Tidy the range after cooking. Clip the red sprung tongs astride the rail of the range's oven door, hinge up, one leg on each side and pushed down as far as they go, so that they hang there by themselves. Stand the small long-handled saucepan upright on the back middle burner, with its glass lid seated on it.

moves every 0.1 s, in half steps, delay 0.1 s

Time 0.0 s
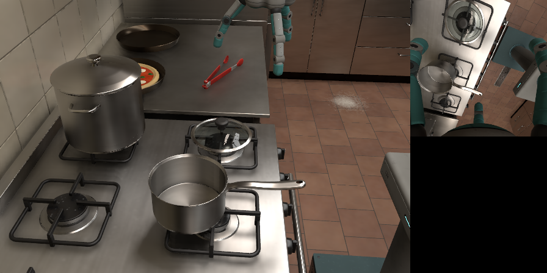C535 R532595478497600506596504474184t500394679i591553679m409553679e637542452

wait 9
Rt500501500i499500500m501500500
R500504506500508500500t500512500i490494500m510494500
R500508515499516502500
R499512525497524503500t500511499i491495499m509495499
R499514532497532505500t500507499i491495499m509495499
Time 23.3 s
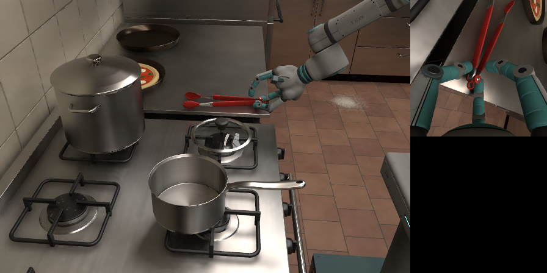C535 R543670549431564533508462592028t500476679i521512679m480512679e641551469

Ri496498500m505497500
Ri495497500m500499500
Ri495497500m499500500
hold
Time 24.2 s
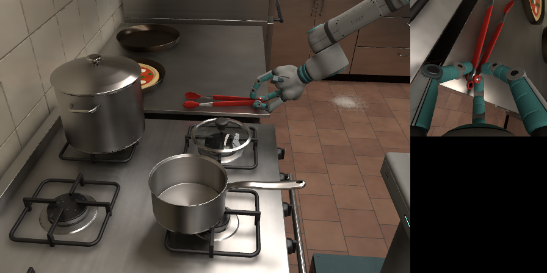C535 R542670549431564533508462592018t500477678i514508679m485510678e641551469

Rt500504499i492495495m506495497
Rt500505498i491495494m507495496
Rt500506497i490495494m508494495
R502498499t500507497i490494494m509493495
R500482500497498497500i489494494m510493494
R501462502494498493500t500508496m511492493
R500446506493498491500t500510495
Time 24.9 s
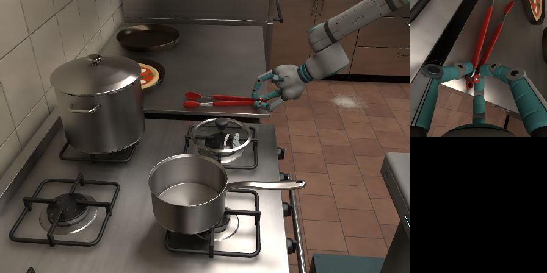C535 R543669549431565532507462592014t500477678i510506677m486509678e641549469

R498440507493498490500t500511495m511491492
R498434507493496490500t500511494i493495495m512490491
R498426507492496488500t500512494i492495495m512489491
R499420511492494486500t500513494m512488491
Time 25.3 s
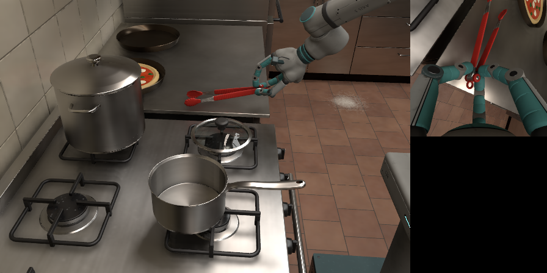C535 R543657550435571526502467594012t500478677i508505676m488509677e643543465

R501418516493488481500t500513493i491494494m512487490
R503420524494482479500t500514493i490494494m513486490
R504428530496478478500t500515492i489494493m513486489
R507436531498474478500
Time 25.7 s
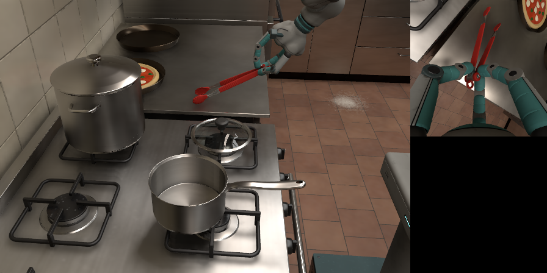C535 R544640553443581516490473596010t500478677i508504676m489509676e644542464

R506440529500472477500t500517490i487494491m513484488
R503444524502470479500
R499448519502470479500t500519490i486493490m514483488
R497448513502472479500t500519490i485492490m515482487
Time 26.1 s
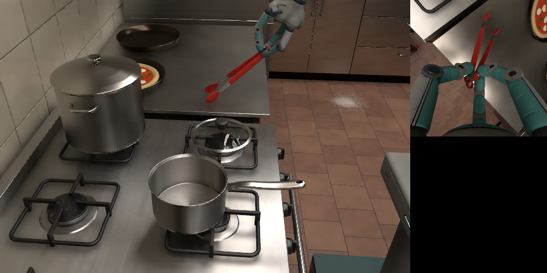C535 R546628558456589506465477591009t500478677i508503676m489508676e639544470

R495450505505472480500t500520489i485492489m516481486
R494452500507470479500t500521488i484492489m517481485
R494458493507470479500t500522487i484492488m517480484
R494462487507472481500t500523486m518479483
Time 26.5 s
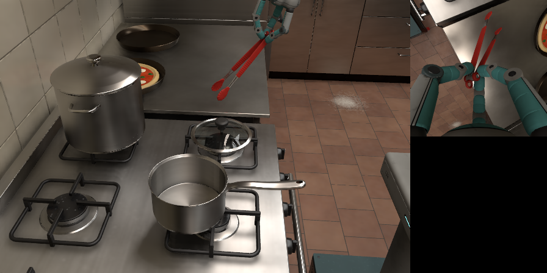C535 R546617560471596501443482580009t500478677i507503676m489508676e632546475

R494468479509472481500t500524486i483491487m519479482
R494470473511472480500t500524485i482491486m520478481
R495472466511472480500t500525484i482490486
R497474459514472482500t500526484i481490486m521477480
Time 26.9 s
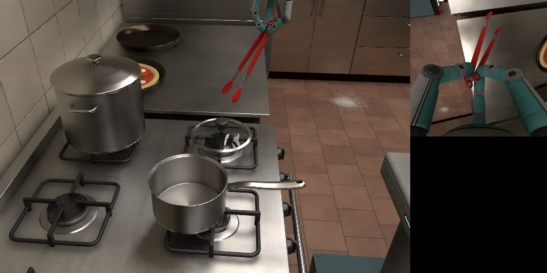C535 R545610555485599503424487564009t500479677i507503675m489508676e628548475

R501478452514472484500t500527483i481490485m522476479
R504478447514472484500
R506480440516472483500
R510482433517472485500
